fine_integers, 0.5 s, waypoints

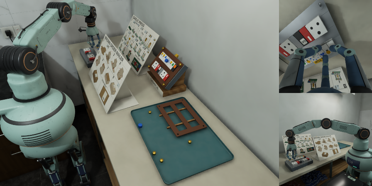R 581 -376 81, 0 0 -100, 60 -80 0, 26, tips 0 -20 147, 17 11 147, -20 11 148. Base. Camera -894 -251 792, 73 -24 -64, -32 -95 0
58107,-37622,8085,-29748,-9967,0,2637,0,-2040,14708,1734,1115,14696,-1961,1109,14786,0,0,0

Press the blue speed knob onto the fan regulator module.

46909,-32928,13842,-30399,-7849,39,2649,0,-1926,14700,1662,957,14693,-1648,973,14714,-5,9,0
